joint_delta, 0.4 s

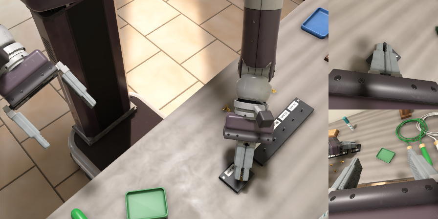R joints 78 45 45 129 -66 -70 147, 279 -296 210, 86 9 -51, 3 -99 -12, 94. L joints -20 75 31 62 137 38 11, 524 -76 33, 43 -60 -68, -81 -59 0, 5. Torso joints 855. Camera 637 -409 723, -41 40 -82, 71 71 -1

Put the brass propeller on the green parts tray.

R499500500500501499499500 L502489502508497500501495
